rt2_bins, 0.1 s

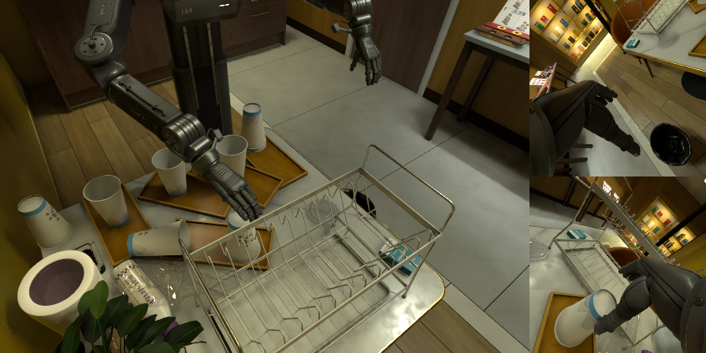R 710 -131 924, 21 12 -97, 86 46 24, 81, tips 13 -13 102, 17 91 103, 4 91 104, -10 92 101, -24 89 84. L 384 420 959, 0 0 -100, -100 0 0, 81, tips 13 10 103, 18 -89 104, 3 -89 105, -11 -90 102, -24 -88 86. Base. Camera 1171 -278 1509, -64 29 -71, 41 91 0

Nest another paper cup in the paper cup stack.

0 128 128 127 128 128 128 0 128 128 128 128 128 128 128 128 128 128 128 128 128 128 128 128 128 128 128 128 128 0 128 128 128 128 128 128 128 128 128 128 128 128 128 128 128 128 128 128
